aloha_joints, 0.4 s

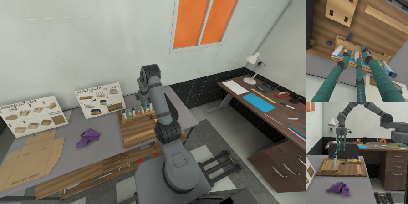R joints 1 -2 47 95 -11 44 -77, 624 2 175, 1 0 -100, -91 41 0, 37. Torso joints 885. Base. Camera 15 141 919, 64 -23 -73, -34 -94 0
[0.025, -0.040, 0.823, 1.655, -0.196, 0.766, -1.336, 0.29, 0.885, 0.000, 0.000, 0.000]

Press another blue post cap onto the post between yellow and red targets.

[0.101, -0.022, 0.995, 1.729, -0.121, 0.479, -1.416, 0.29, 0.885, 0.000, 0.000, 0.000]
